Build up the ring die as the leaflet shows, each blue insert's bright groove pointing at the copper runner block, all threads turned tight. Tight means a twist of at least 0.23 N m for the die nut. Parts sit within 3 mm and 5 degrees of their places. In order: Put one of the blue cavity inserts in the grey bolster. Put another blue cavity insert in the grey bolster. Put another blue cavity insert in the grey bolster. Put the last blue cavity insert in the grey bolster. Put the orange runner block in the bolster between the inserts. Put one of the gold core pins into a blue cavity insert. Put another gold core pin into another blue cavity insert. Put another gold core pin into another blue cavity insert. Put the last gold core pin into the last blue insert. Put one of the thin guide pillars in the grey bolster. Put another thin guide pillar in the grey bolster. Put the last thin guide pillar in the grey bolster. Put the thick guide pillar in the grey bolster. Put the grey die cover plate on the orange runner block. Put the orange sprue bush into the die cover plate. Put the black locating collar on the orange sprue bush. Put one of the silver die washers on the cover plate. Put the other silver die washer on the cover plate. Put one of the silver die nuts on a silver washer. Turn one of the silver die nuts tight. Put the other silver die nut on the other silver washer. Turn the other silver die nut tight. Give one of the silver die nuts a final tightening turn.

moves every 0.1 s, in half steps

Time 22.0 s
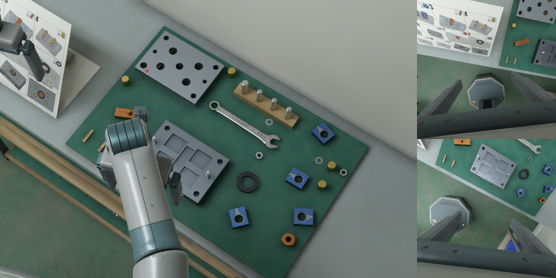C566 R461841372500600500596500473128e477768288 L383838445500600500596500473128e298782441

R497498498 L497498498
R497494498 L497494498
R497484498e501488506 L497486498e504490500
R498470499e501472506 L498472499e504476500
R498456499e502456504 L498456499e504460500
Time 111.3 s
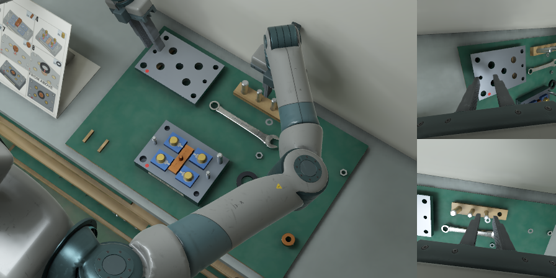C566 R535893454500600500582500443032e537817368 L457898495534591476575458449035e357814479

R500538497
R499534496
R499522496
hold
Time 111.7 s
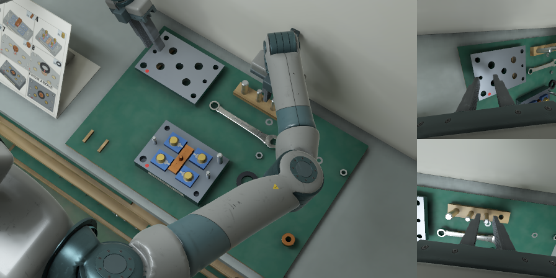C566 R535900454500600500582500443032e535820369 L457898496534591476575458449035e357814479

R499502498
hold
hold
hold
R500498497500500500475
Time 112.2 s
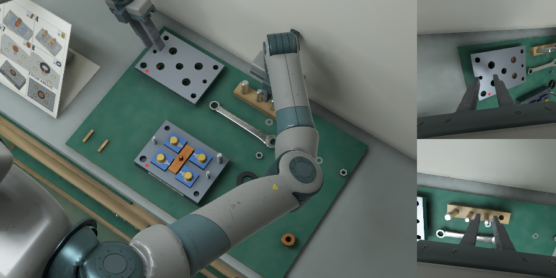C566 R535901454500600500582500443032e535820369 L457898496534591476575458449035e357814479

hold
hold
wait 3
R497484497
R497458497
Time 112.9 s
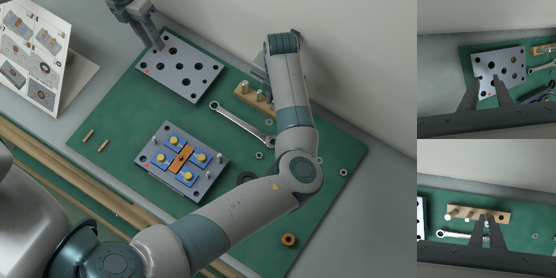C566 R535900454500600500582500443013e535820369 L457898496534591476575458449035e357814479

R492426491
R485402479e530456486
R469394459
R451402437
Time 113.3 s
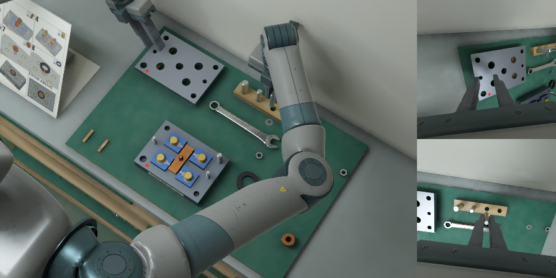C566 R533887451501600501582500443013e540814365 L457898496534591476575458449035e357814479

R436422418
R425444406
R420462400
R418478394e524508447
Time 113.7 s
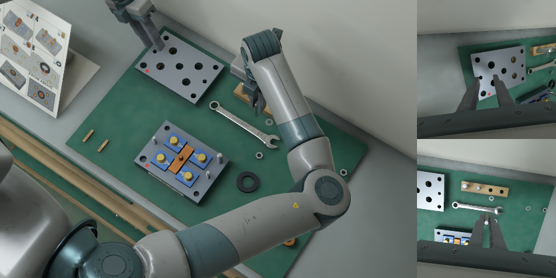C566 R521876437501600501582500443013e546813355 L457898495534591476575458449035e357814479

R417488392e521510449
R414494392
R414500392
R414506392
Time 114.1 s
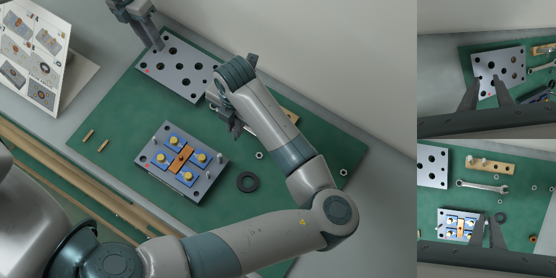C566 R507874420501600501582500443013e550815346 L457898495534591476575458449035e358814479

R414512395
R417520395
R420534400
R427554408
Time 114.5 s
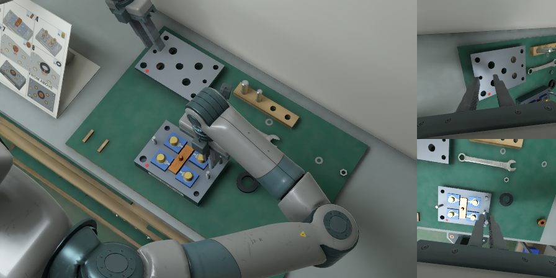C566 R495877405501600501582500443013e549820340 L457898495534591476575458449035e358814479

R439566426
R461568452
R478552474e490528482
R491530489e497510490
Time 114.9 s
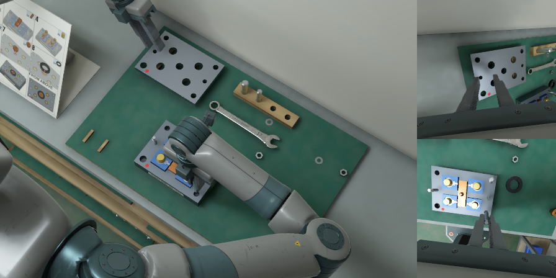C566 R485888394500600500582500443013e547828336 L457898495534591476575458449035e358814479

hold
hold
hold
hold
R499506498
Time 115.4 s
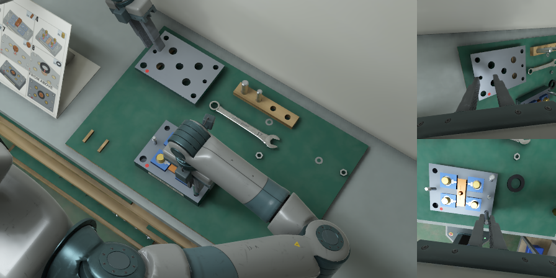C566 R485890393500600500582500443013e547829336 L457898495534591476575458449035e358814479

R500512500
R500516500
R500518500
R500522497
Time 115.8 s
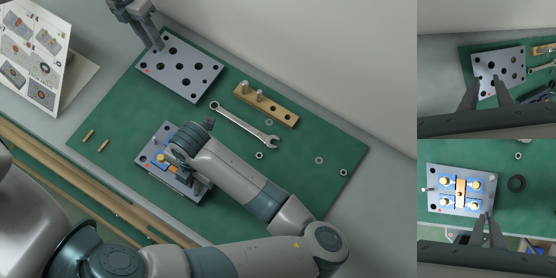C566 R485893394500600500582500443013e546830335 L457898495534591476575458449035e358814479

R499526496
R499528496
R499524498
R499516498
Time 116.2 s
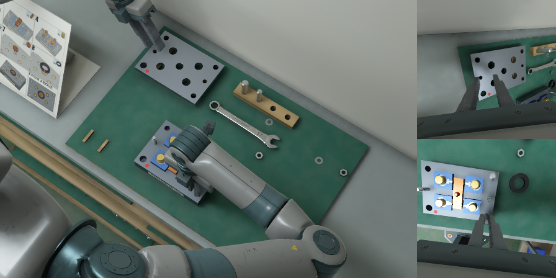C566 R485898394500600500582500443013e545832334 L457898495534591476575458449035e358814479

hold
hold
hold
R499500498500500500519
R499494498
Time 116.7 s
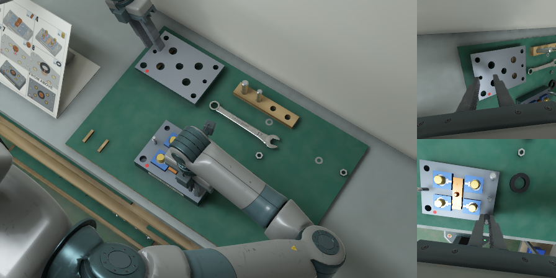C566 R485898394500600500582500443025e545832334 L457898495534591476575458449035e358814479

R504470505
R512444518
R528432547
R545436577
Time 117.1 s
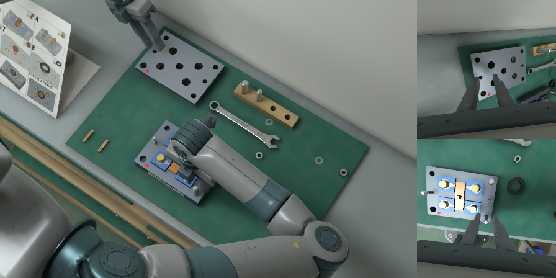C566 R487892397500600500582500443032e546829336 L457898495534591476575458449035e358814479

R560454601
R568474615e499462558
R571488621
R572494619
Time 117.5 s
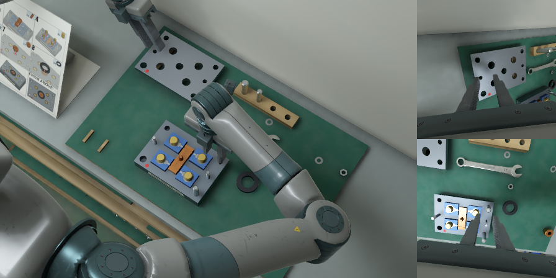C566 R498886415500600499582500443032e547822345 L457898496534591476575458449035e358814479

R571496621
R572498619
R573498621
R573500621
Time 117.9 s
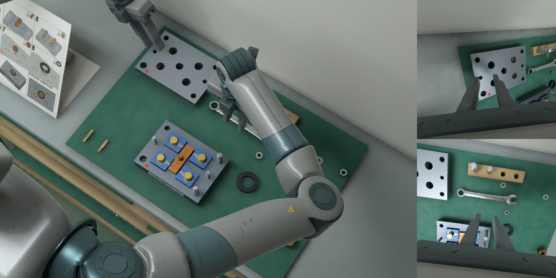C566 R509886433500600499582500443032e543819357 L457898495534591476575458449035e358814479

R572502622e458474584
R570508616e450476587
R557516595e451484576
R543524568e456494560
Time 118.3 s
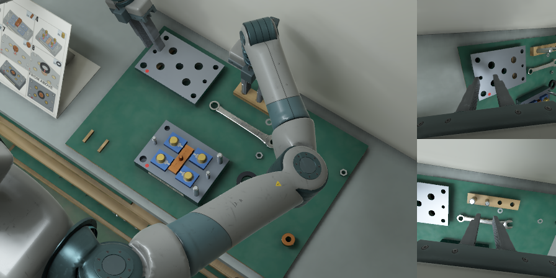C566 R522887455499600499582500443032e536815371 L457898496534591476575458449035e358814479

R525520537
R513512515
hold
hold
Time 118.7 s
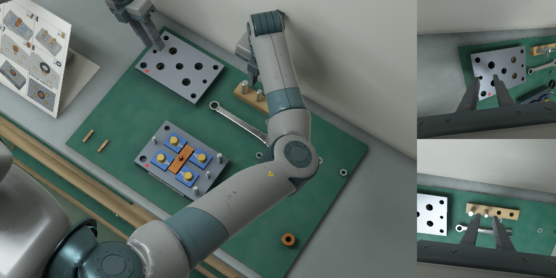C566 R526890460500600500582500443032e533815375 L457898496534591476575458449035e357814479

hold
R499516498
R500530500
R500540500
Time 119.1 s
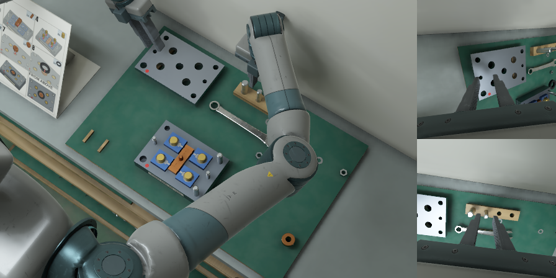C566 R526892460500600500582500443032e532816375 L457898496534591476575458449035e357814479

R500540500
R500538497
R499534496
R499522496
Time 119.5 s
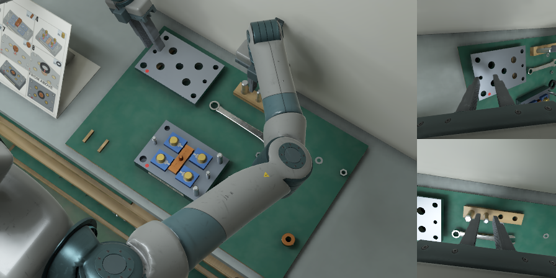C566 R526899460500600500582500443032e530819375 L457898496534591476575458449035e357814479

hold
hold
hold
R500498497501500502475
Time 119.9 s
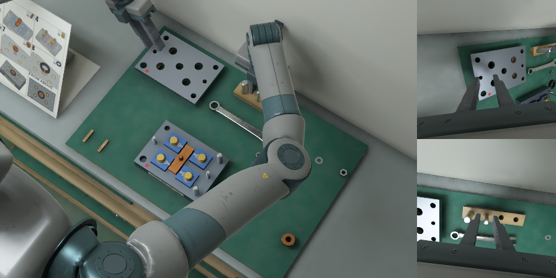C566 R526901460500600500582500443032e530820375 L457898496534591476575458449035e357814479

hold
hold
hold
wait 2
R499494498
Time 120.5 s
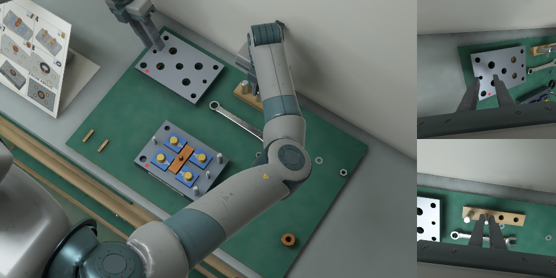C566 R526901460500600500582501443013e530820375 L457898496534591476575458449035e357814479

R499470498
R493442495
R463432484
R426442470e515486490
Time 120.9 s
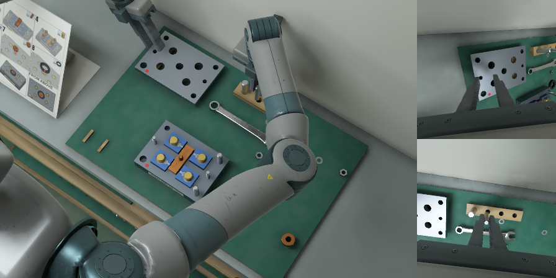C566 R523893459500600501582501443013e532818374 L457898496534591476575458449035e357814479

R395464457
R377480451
R369492447
R365498445
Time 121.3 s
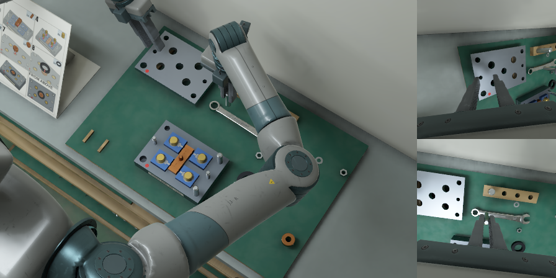C566 R503889452501600501582500443013e533819371 L457898496534591476575458449035e357814479

R365500445498500501500
R365500445e470528517
R363500447e465526521
R370498449
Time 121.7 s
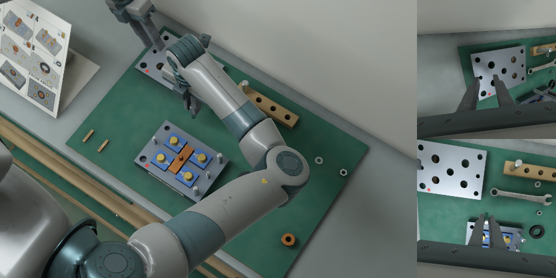C566 R480889444501600501582500443013e529824373 L457898496534591476575458449035e358814479

R388500455
R416504463
R448502478
hold
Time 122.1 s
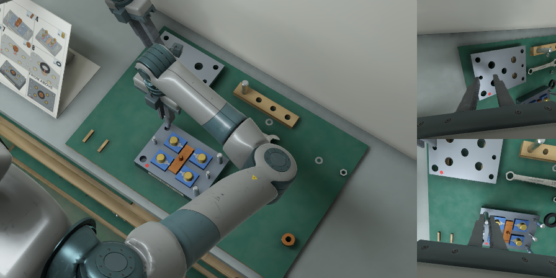C566 R467890439500600501582500443013e524828376 L457898496534591476575458449035e358814479

hold
R497498497
hold
hold
R500504497
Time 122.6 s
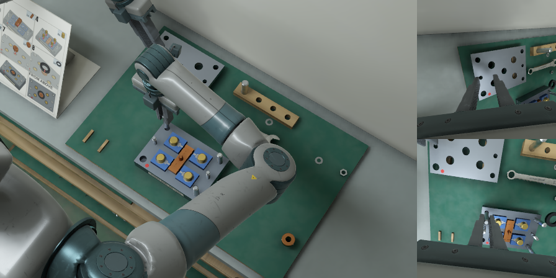C566 R466890439500600500582500443013e523829376 L457898496534591476575458449035e358814479

R500512497 L500498497
R500516497
R500518497
R500520497
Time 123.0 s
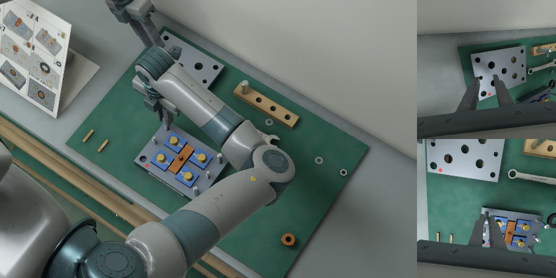C566 R466893439500600500582500443013e523830376 L457898496534591476575458449035e358814479

R500526497
R500528497
R500526497
R500516497
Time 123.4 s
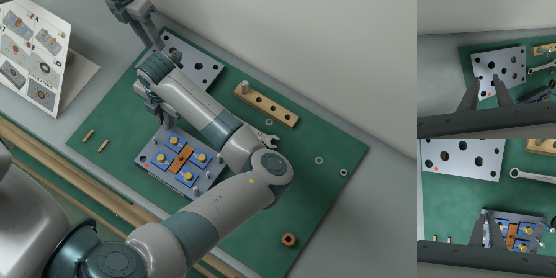C566 R466898439500600500582500443013e522832375 L457898496534591476575458449035e358814479

hold
hold
R500500497500500500523
R500496497
R506474501
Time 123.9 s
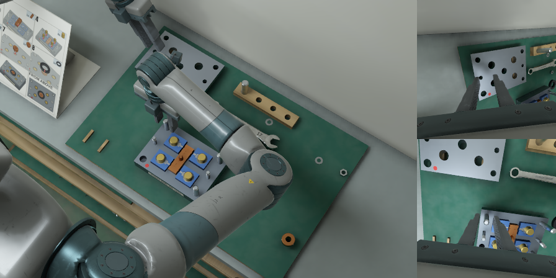C566 R466898439500600500582500443036e522833375 L457898496534591476575458449035e358814479

R514446507
R539426520
R564422533
R591434547e533442506
